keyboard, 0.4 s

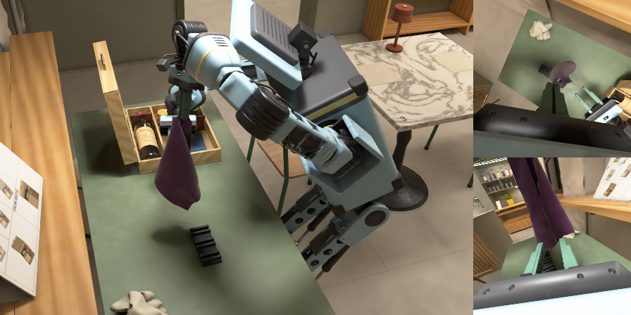R -144 956 1243, 6 14 -99, -100 1 -6, 30. L -114 775 1156, -7 93 -36, -57 26 78, 2. Base. Camera 1192, 2 62 78, 100 -3 0

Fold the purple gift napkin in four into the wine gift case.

R> a1 f4 s28 x7 L> z3
